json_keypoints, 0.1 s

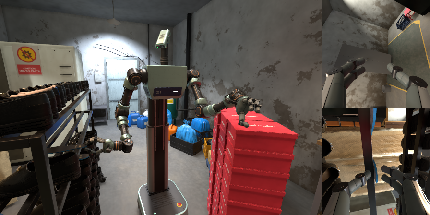R 236 -562 0, 0 -99 17, 0 17 99, 21, tips 0 -20 145, 12 18 146, -12 19 146. L 750 69 253, 78 -60 -20, -29 -6 -96, 49, tips 0 34 146, 12 -33 146, -12 -33 147. Camera 1129 -439 407, -91 35 -21, 36 93 0
{"right": {"points": [235.4, -443.6, -19.5, 235.5, -565.4, -19.9, 235.5, -558.5, 20.8], "thumb": [0.0, -19.8, 144.7], "index": [11.5, 18.5, 146.0], "middle": [-11.5, 18.6, 146.0]}, "left": {"points": [656.1, 140.6, 277.0, 739.5, 66.9, 220.4, 759.5, 71.3, 286.5], "thumb": [0.0, 33.7, 145.7], "index": [11.5, -32.8, 146.3], "middle": [-11.5, -32.6, 146.5]}}

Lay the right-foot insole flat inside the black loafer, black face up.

{"right": {"points": [235.3, -424.5, -19.5, 235.4, -546.4, -20.9, 235.4, -539.2, 21.7], "thumb": [0.0, -20.3, 145.6], "index": [11.5, 19.6, 146.2], "middle": [-11.5, 19.5, 146.1]}, "left": {"points": [655.9, 140.9, 277.1, 739.2, 67.2, 220.2, 759.4, 71.6, 286.8], "thumb": [0.0, 33.1, 145.3], "index": [11.5, -32.6, 146.3], "middle": [-11.5, -32.9, 146.6]}}
